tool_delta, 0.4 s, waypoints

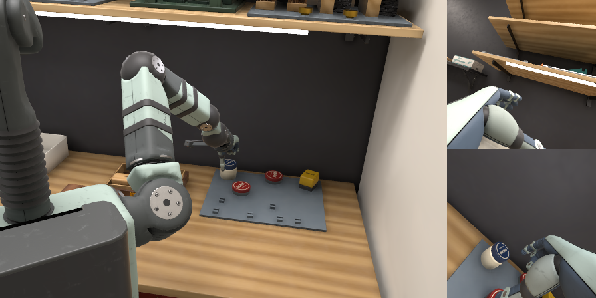R 37 581 1147, 12 96 27, 33 -29 90, 48, tips 12 -2 105, 12 81 106, 6 36 62, -8 34 55. L -644 309 862, 75 14 65, 55 41 -72, 81, tips 13 10 103, 18 -89 104, 3 -89 105, -11 -90 102. Base. Camera 1496, 2 43 90, 100 -4 0

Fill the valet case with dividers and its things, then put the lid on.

R395552518512483506499t500501500i500500500m500500500r500500500 L500500500500500500500 B500500500
